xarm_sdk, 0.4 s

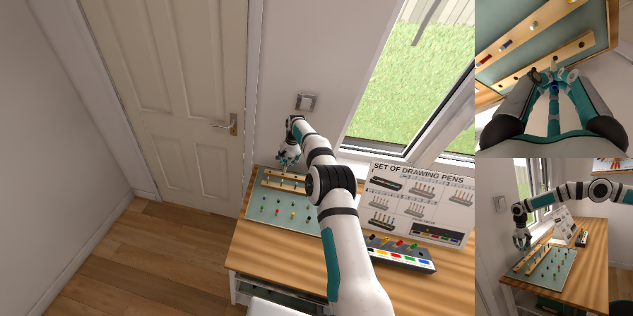R 804 178 124, 9 0 -100, 98 15 9, 8, tips 0 -9 147, 10 -3 147, 8 10 147, -8 11 147, -11 -4 147. Base. Camera 24 212 845, 70 21 -68, 28 -96 0
arm.set_servo_cartesian([804.5, 178.1, 124.0, 174.9, 0.9, 98.7])
arm.set_gripper_position(42)
arm.move_thumb(0.0, -9.3, 147.0)
arm.move_index(10.3, -3.4, 146.6)
arm.move_middle(7.8, 10.1, 147.3)
arm.move_ring(-8.0, 11.2, 147.1)
arm.move_little(-10.9, -3.6, 146.7)
base.move(0.0, 0.0, 0.0)

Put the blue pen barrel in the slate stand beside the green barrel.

arm.set_servo_cartesian([758.8, 121.1, 167.0, 175.5, 0.5, 98.3])
arm.set_gripper_position(0)
arm.move_thumb(0.0, -1.3, 142.9)
arm.move_index(2.5, -0.8, 141.9)
arm.move_middle(-0.2, 1.0, 141.2)
arm.move_ring(-1.0, 3.2, 142.1)
arm.move_little(-2.9, 0.3, 142.7)
base.move(0.1, 0.0, 0.0)
